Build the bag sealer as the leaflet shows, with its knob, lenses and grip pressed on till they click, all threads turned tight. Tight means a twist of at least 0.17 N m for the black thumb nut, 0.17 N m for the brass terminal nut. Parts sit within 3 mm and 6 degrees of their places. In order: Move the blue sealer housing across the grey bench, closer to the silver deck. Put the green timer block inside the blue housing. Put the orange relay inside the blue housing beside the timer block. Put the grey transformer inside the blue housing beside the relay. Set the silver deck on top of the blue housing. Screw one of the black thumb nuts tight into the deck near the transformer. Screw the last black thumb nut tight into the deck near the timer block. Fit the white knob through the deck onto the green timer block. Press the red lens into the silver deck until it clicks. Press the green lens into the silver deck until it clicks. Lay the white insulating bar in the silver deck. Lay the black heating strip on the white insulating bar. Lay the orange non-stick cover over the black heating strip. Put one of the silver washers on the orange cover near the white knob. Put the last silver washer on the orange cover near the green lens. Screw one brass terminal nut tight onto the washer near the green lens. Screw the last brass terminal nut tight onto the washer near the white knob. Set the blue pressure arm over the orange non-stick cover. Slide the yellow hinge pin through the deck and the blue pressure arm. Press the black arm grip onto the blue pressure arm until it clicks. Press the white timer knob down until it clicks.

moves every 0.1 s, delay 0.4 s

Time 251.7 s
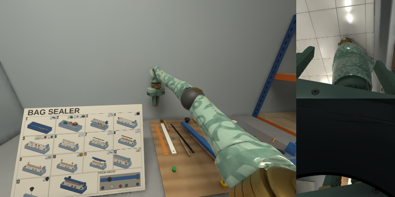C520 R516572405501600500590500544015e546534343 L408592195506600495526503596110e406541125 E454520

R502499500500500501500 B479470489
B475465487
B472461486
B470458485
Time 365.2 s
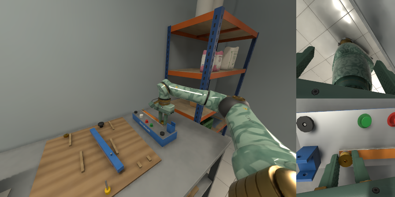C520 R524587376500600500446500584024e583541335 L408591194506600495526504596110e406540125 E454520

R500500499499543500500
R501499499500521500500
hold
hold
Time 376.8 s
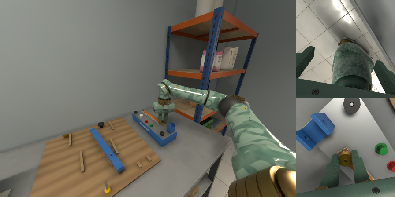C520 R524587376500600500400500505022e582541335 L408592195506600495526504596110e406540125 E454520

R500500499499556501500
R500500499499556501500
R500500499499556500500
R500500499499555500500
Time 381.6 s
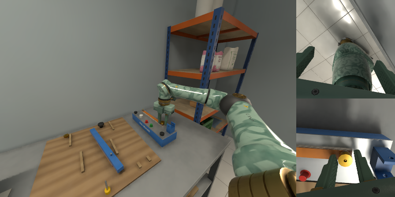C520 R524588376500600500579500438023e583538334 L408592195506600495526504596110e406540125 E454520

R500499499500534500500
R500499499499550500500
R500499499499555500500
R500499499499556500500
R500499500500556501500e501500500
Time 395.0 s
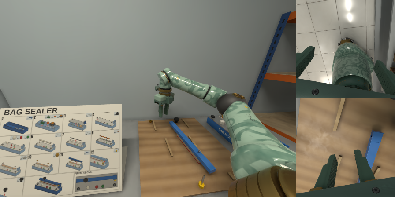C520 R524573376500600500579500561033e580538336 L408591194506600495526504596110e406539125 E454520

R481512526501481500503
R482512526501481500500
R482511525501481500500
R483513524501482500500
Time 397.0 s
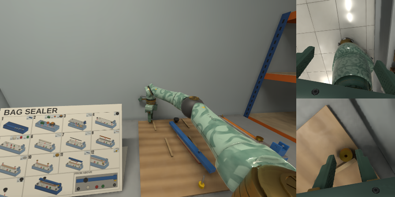C520 R507600403500600500530500595037e548545344 L408591194506600495526504596110e406539125 E454520

R501499500500500500463
hold
hold
hold
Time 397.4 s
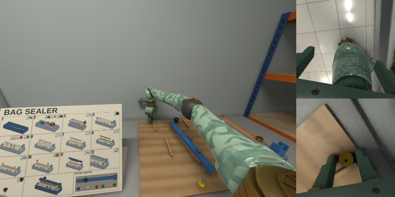C520 R507602403500600500530500595037e548546344 L408591194506600495526504596110e406539125 E454520

R500498499
R500493500
R501486500
R501476499
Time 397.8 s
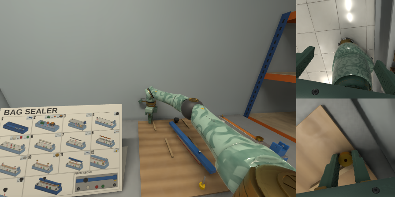C520 R507602403500600500530500595024e548546344 L408591194506600495526504596110e406539125 E454520

R501468499
R500463499
R500462499
R500462499
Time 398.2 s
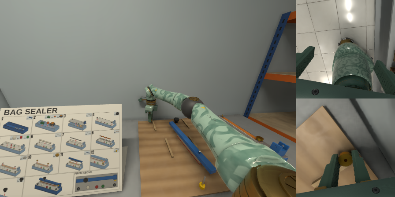C520 R507596403500600500530500595024e548543343 L408591194506600495526504596110e406539125 E454520

R501464499
R500472499
R500481500
R500490500
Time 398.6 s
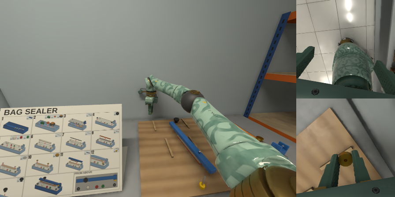C520 R507580403500600500530500595024e546535343 L408591194506600495526504596110e406539125 E454520

hold
hold
hold
R512499499
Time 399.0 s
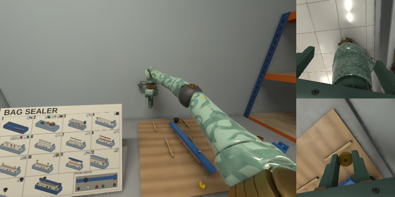C520 R507572403500600500530500595024e543530342 L408591194506600495526504596110e406539125 E454520

R525499499
R538499500
R547500500500500500500
R553499499
R556499499
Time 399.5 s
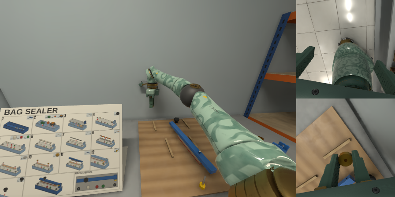C520 R512572403500600500530500595024e548530342 L408591194506600495526503596110e407539125 E454520

R556499499
R555500500
R552500500
R548499499
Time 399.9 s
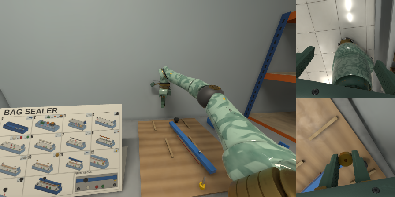C520 R534572402500600500530500595024e566532340 L408591194506600495526503597110e406539125 E454520

R537499499
R524499499
R511499500
R503499500
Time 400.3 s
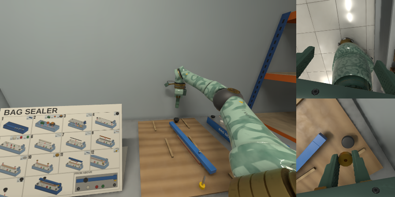C520 R557572402499600500530501595024e579534336 L408591194506600495526503597110e406539125 E454520

hold
R500500499501500500500
hold
hold
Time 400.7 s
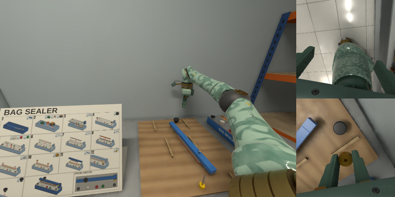C520 R563572402500600500530500595024e581534335 L408591194506600495526504596110e406539125 E454520

hold
B497495495
B491485486
B484475477
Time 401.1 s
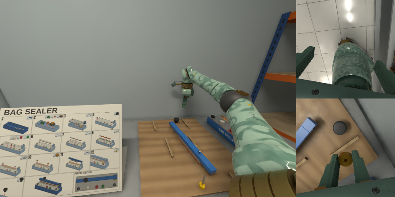C520 R563572402500600500530500595024e582535334 L408591194506600495526504596110e406539125 E454520

B480468471
B477465467
R500499500 B477464467
B478467469
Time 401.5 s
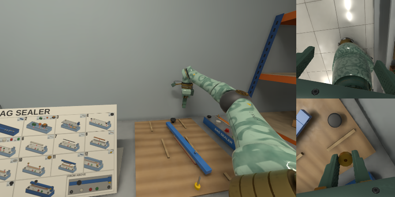C520 R563572402500600500530499595024e582534334 L408592195506600495526503596110e407539125 E454520

B482473474
B488481482
B495490492
hold
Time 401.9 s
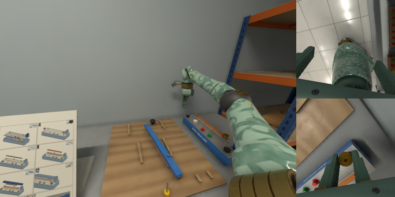C520 R563572402500600500530500595024e582534334 L408591194506600495526504596110e406539125 E454520

hold
hold
hold
hold
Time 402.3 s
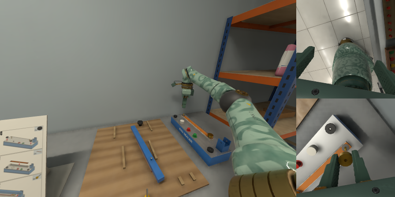C520 R563572402500600500530500595024e582534334 L408591194506600495526504596110e406539125 E454520

hold
R502510498500499500500
R503521496500497500500
R502524497
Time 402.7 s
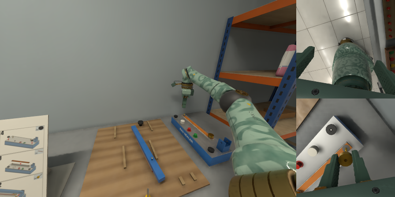C520 R563572402500600500530500595024e582534334 L408591194506600495526504597110e406539125 E454520

R501519499
R500511500
hold
hold
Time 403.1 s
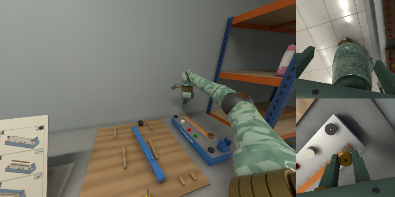C520 R564579401500600500527500596024e585538333 L408591194506600495526504596110e406539125 E454520

hold
R504501499
R507504498
R506505499
R502505500
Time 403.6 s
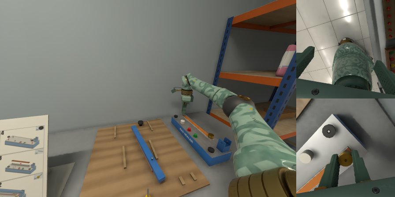C520 R564582401500600500527500596024e585539333 L408591194506600495526504597110e406539125 E454520

R500506500
R500506499
R500506499
R500505500
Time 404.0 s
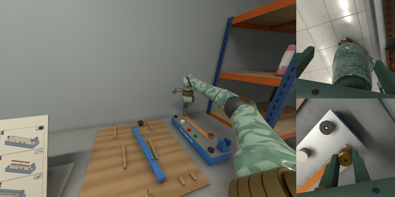C520 R566584401500600500527500596024e587540333 L408591194506600495526504597110e406539125 E454520

R500503500
hold
hold
R500502500499517500500
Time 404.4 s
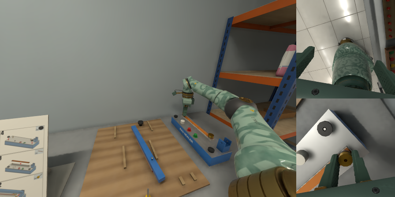C520 R566587401500600500527500596024e587541333 L408591195506600495526503597110e406539125 E454520

R500502500499534500500
R500502500499540500500
R500502499499541501500
R500502499499541501500
R500502499499539501500
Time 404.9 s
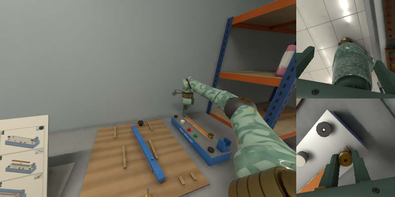C520 R566587401500600500543500590024e587541333 L408591195506600495526503596110e406539125 E454520

R500502499499524500500
R500502499499509500500
hold
hold
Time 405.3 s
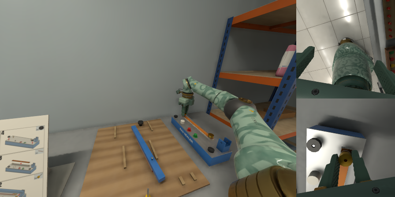C520 R566586401500600500587500550024e587542333 L408591195506600495526503596110e406539125 E454520

R500503499500500500510
R500503499500500500508
hold
hold
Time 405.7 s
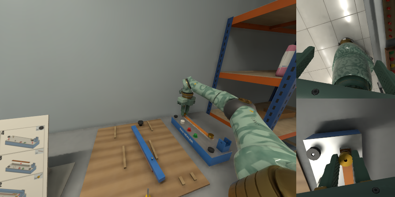C520 R566586401501600500593499537024e587542333 L408591195506600495526503597110e406539125 E454520

R500498500500496501500
R500499500500477500500
R500499500500456500500
R500499500500447500500
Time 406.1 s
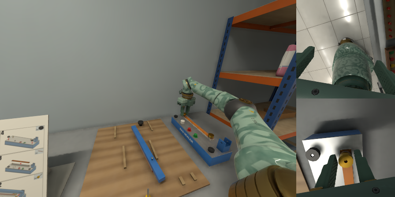C520 R566587401501600500593499537032e587542332 L408591194506600495526504596110e406539125 E454520

R500499499500445500500
R500500499501445499500e502496500
R500500500501445500500
R501499500500444500500
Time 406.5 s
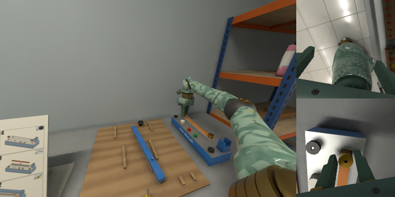C520 R566587401500600500568500573032e587542333 L408591194506600495526504597110e406539125 E454520

R501500500500444500500
R500499500501445500500
R500499499501445500500
R501499499501445499500
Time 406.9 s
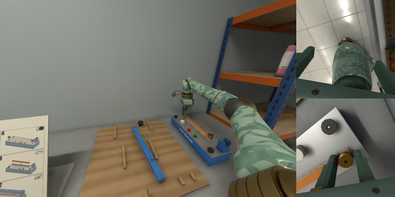C520 R565588401500600500492500600032e586542333 L408592195506600495526503596110e406540125 E454520

R501500500501445500500
R500500500500445500500
R500499500500444500500
R500499500501444500500
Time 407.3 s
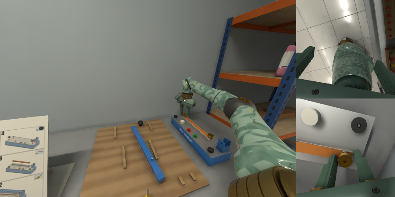C520 R565588401500600500421500561032e587541333 L408592195506600495526504596110e406540125 E454520

R501499499501445500500e501496499 Le501500500
R501499499501445500500
R500499500501445500500
R500500500500445499500
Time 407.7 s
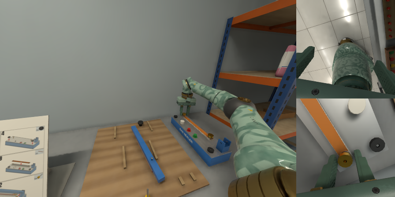C520 R565588401500600500402500482032e587541333 L408592195506600495526504596110e406539125 E454520

R500499500500445499500
R500499499500444500500
R501500499500448500500
R501500500500468500500
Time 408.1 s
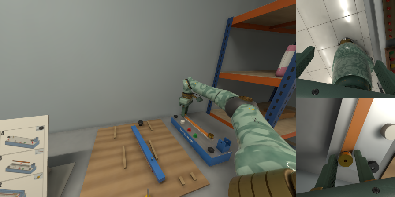C520 R566587401500600500447500415032e587540332 L408592195506600495526504597110e406539125 E454520

R500499500500489500500
hold
R500500499500500500468
hold
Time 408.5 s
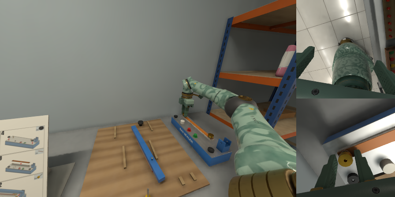C520 R566588401500600500521500402032e587540332 L408592195506600495526504596110e406539125 E454520

R501500500
hold
R501500500500504500500
R501500500500523500500
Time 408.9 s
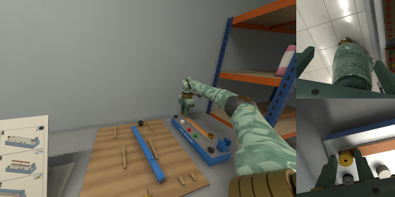C520 R565587401500600500525500403024e587540332 L408592195506600495526504596110e406539125 E454520

R500500500500544500500
R500500500500554500500
R500500500500556500500e501499500
R501500500500556501500
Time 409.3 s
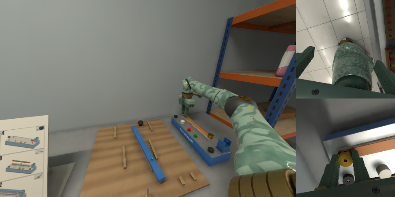C520 R566587401500600500511500401024e587540332 L408592195506600495526503596110e406539125 E454520

R501500500500555501500
R500500499499556500500
R500500499499556500500
R500500499499555501500
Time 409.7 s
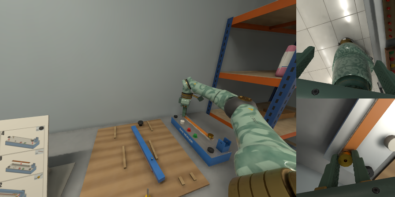C520 R565588401500600500434500425024e587540333 L408592195506600495526503596110e406540125 E454520

R500500499500555501500
R500500499500556501500
R500500499499556501500
R500500499499556501500
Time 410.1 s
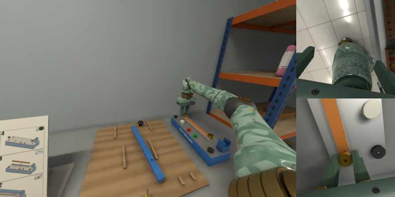C520 R565588401500600500400500498024e587541333 L408592195506600495526504596110e406539125 E454520

R499500499499556501500e500498500 Le501500500
R499500499500555500500
R500500500499555500500
R500500500499556501500
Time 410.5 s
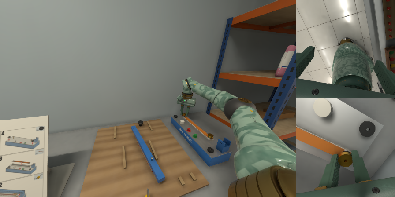C520 R566588401500600500432500573024e587542333 L408592195506600495526504596110e406539125 E454520

R500500500500556500500
R500500500500556500500
R500500499500555501500
R500500499499555501500
